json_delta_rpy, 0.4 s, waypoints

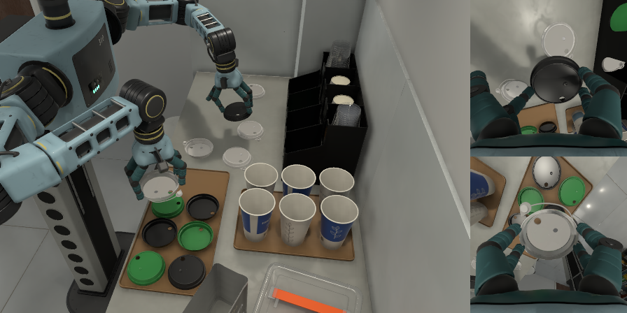R 335 -254 219, 1 0 -100, -83 -56 0, 81, tips 18 -48 131, 19 49 131, -19 50 131, -19 -49 131. L 443 194 133, 15 0 -99, 97 -17 15, 112, tips 19 51 132, 19 -92 115, -19 -31 132, -19 59 132. Base. Camera 591 -845 855, -10 74 -67, 99 13 0

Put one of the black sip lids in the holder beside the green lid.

{"right": {"position": {"x": 0.0, "y": -0.1, "z": 0.0}, "rotation": {"roll": 0.2, "pitch": 0.7, "yaw": 0.0}, "grip": 0.59, "thumb": {"thumb_x": -0.4, "thumb_y": 5.8, "thumb_z": 0.3}, "index": {"index_x": 1.0, "index_y": -9.9, "index_z": 1.0}, "middle": {"middle_x": 0.0, "middle_y": -11.0, "middle_z": 1.0}, "ring": {"ring_x": 1.0, "ring_y": 9.9, "ring_z": 1.0}}, "left": {"position": {"x": 65.2, "y": 95.0, "z": 26.6}, "rotation": {"roll": -0.6, "pitch": -4.4, "yaw": 4.5}, "thumb": {"thumb_x": -0.3, "thumb_y": -5.4, "thumb_z": 0.8}, "index": {"index_x": 0.0, "index_y": 0.2, "index_z": 0.2}, "middle": {"middle_x": 0.0, "middle_y": 12.3, "middle_z": -2.2}, "ring": {"ring_x": 0.0, "ring_y": -6.4, "ring_z": 1.6}}}
